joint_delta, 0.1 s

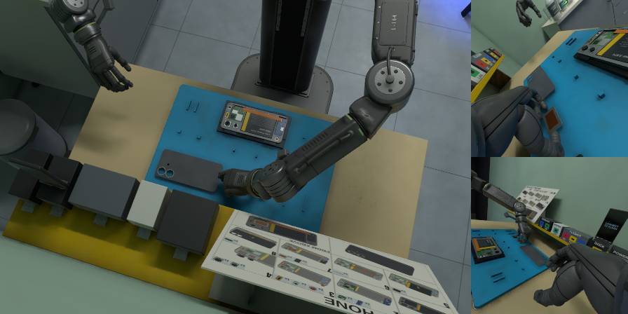R joints 113 97 -122 114 130 -40 -27, 430 -321 142, 1 50 -87, 87 42 25, 43, tips 13 11 105, 18 67 105, 3 67 105, -10 67 102, -23 69 92. L joints 81 16 -101 57 124 -53 -65, 587 8 18, 0 0 -100, 0 100 0, 27, tips 13 -12 90, 13 -66 91, 5 -37 62, -8 -34 56, -18 -33 50. Torso joints 767. Base. Camera 855 113 1068, -30 -12 -95, -28 96 -3

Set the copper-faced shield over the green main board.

R500500500500500500500499t500500500i500500499m500500499r500500500l500500500 L500499500500500501501499t500499500i500502500m500500499r500500500l500500500 B500500500
